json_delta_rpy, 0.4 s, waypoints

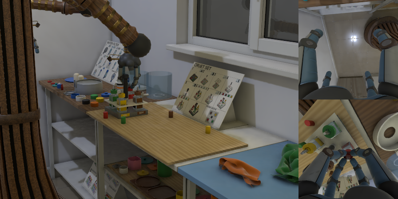R 551 89 154, 0 0 -100, 99 17 0, 23, tips 0 -21 179, 22 0 179, 0 22 179, -22 0 179. L 110 655 310, 0 0 -100, 66 -75 0, 195, tips 0 110 179, 110 0 179, 0 -110 179, -110 0 179. Base. Camera -548 -2062 698, 48 84 -25, 87 -49 0

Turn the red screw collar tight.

{"right": {"position": {"x": 0.0, "y": 0.2, "z": 0.0}, "rotation": {"roll": 0.4, "pitch": 0.1, "yaw": -27.3}, "thumb": {"thumb_x": 0.0, "thumb_y": -0.2, "thumb_z": 0.2}, "index": {"index_x": 0.0, "index_y": -0.9, "index_z": 0.0}, "middle": {"middle_x": -0.3, "middle_y": 0.3, "middle_z": -0.3}, "ring": {"ring_x": 0.2, "ring_y": -0.6, "ring_z": -0.2}}, "left": {"position": {"x": 0.6, "y": 0.0, "z": -0.2}}}
